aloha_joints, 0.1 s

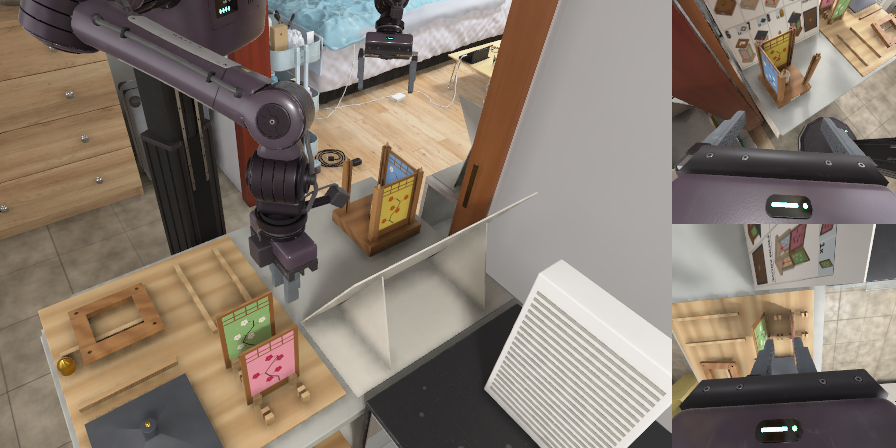R joints 112 53 -131 75 -70 18 47, 539 -432 236, 1 0 -100, 90 -44 2, 28. L joints 103 89 -115 130 -44 9 67, 410 199 267, 29 -58 -76, -90 -44 0, 110. Torso joints 879. Base. Camera 826 -838 814, -34 66 -67, 87 49 4
[1.791, 1.561, -2.000, 2.269, -0.764, 0.155, 1.162, 1.00, 1.962, 0.926, -2.294, 1.309, -1.220, 0.315, 0.816, 0.25, 0.879, 0.000, 0.000, 0.000]

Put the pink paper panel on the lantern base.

[1.791, 1.562, -2.000, 2.269, -0.765, 0.155, 1.162, 1.00, 1.863, 0.966, -2.234, 1.212, -1.204, 0.283, 0.707, 0.25, 0.879, 0.000, 0.000, 0.000]
